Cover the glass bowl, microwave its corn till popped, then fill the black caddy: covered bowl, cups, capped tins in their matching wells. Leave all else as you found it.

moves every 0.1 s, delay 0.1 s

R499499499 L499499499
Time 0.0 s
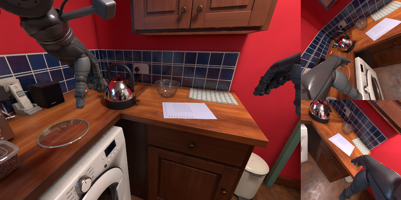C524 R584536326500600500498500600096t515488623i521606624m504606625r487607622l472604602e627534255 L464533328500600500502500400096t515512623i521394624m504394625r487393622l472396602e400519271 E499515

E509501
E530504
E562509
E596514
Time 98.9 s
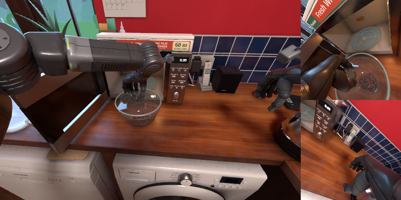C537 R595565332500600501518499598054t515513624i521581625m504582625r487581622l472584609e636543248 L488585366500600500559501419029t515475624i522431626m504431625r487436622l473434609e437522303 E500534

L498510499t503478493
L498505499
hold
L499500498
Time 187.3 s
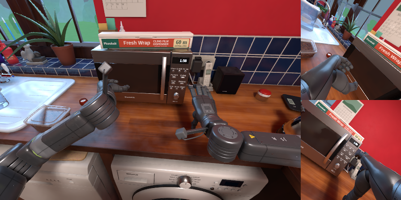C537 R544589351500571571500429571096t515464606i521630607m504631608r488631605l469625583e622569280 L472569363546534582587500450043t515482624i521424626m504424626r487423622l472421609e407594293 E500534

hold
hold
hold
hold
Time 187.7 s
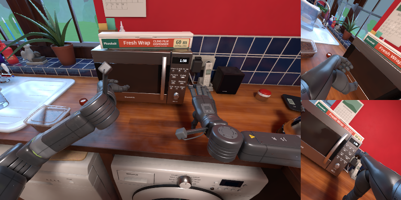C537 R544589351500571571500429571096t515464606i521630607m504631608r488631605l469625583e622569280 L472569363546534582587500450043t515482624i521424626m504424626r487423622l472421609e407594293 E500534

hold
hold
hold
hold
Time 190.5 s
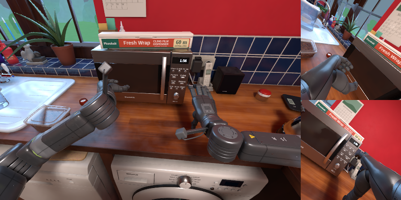C537 R544589351500571571500429571096t515464606i521630607m504631608r488631605l469625583e622569280 L472569363546534582587500450043t515482624i521424626m504424626r487423622l472421609e407594293 E500534

hold
hold
hold
hold
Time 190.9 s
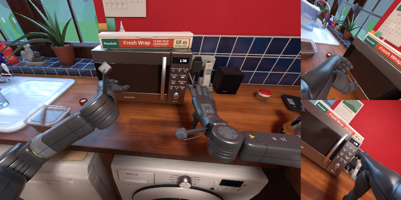C537 R544589351500571571500429571096t515464606i521630607m504631608r488631605l469625583e622569280 L472569363546534582587500450043t515482624i521424626m504424626r487423622l472421609e407594293 E500534

hold
hold
hold
hold
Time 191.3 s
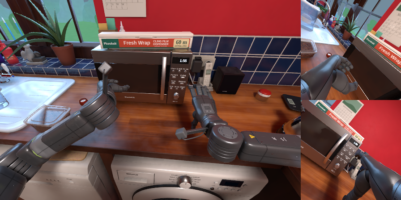C537 R544589351500571571500429571096t515464606i521630607m504631608r488631605l469625583e622569280 L472569363546534582587500450043t515482624i521424626m504424626r487423622l472421609e407594293 E500534

hold
hold
hold
hold
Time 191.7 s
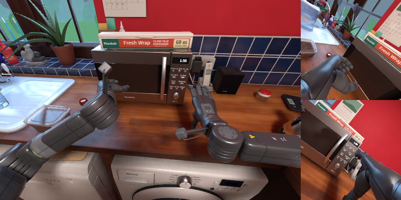C537 R544589351500571571500429571096t515464606i521630607m504631608r488631605l469625583e622569280 L472569363546534582587500450043t515482624i521424626m504424626r487423622l472421609e407594293 E500534

hold
hold
hold
hold
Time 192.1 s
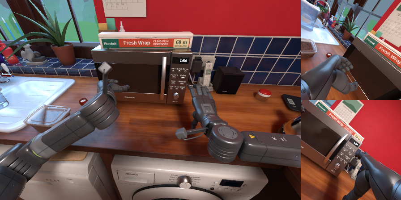C537 R544589351500571571500429571096t515464606i521630607m504631608r488631605l469625583e622569280 L472569363546534582587500450043t515482624i521424626m504424626r487423622l472421609e407594293 E500534

hold
hold
hold
hold
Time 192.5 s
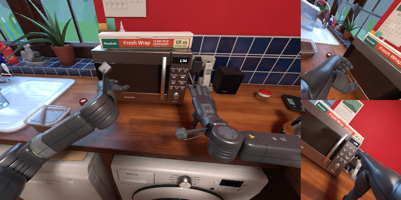C537 R544589351500571571500429571096t515464606i521630607m504631608r488631605l469625583e622569280 L472569363546534582587500450043t515482624i521424626m504424626r487423622l472421609e407594293 E500534

hold
hold
hold
hold
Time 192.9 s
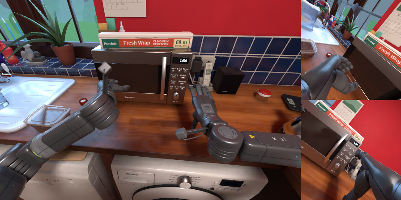C537 R544589351500571571500429571096t515464606i521630607m504631608r488631605l469625583e622569280 L472569363546534582587500450043t515482624i521424626m504424626r487423622l472421609e407594293 E500534

hold
hold
hold
hold
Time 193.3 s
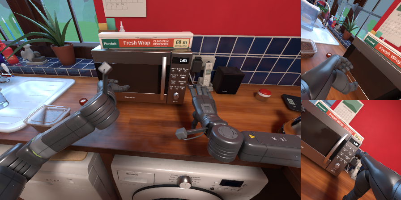C537 R544589351500571571500429571096t515464606i521630607m504631608r488631605l469625583e622569280 L472569363546534582587500450043t515482624i521424626m504424626r487423622l472421609e407594293 E500534

hold
hold
hold
hold
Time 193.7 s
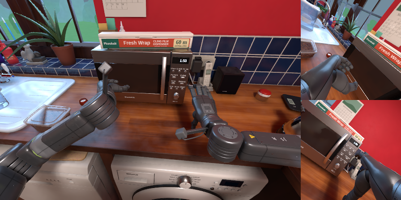C537 R544589351500571571500429571096t515464606i521630607m504631608r488631605l469625583e622569280 L472569363546534582587500450043t515482624i521424626m504424626r487423622l472421609e407594293 E500534

hold
hold
hold
hold
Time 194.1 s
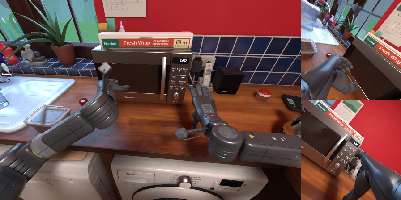C537 R544589351500571571500429571096t515464606i521630607m504631608r488631605l469625583e622569280 L472569363546534582587500450043t515482624i521424626m504424626r487423622l472421609e407594293 E500534

hold
hold
hold
hold
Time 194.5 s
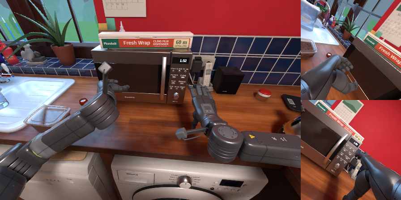C537 R544589351500571571500429571096t515464606i521630607m504631608r488631605l469625583e622569280 L472569363546534582587500450043t515482624i521424626m504424626r487423622l472421609e407594293 E500534

hold
hold
hold
hold
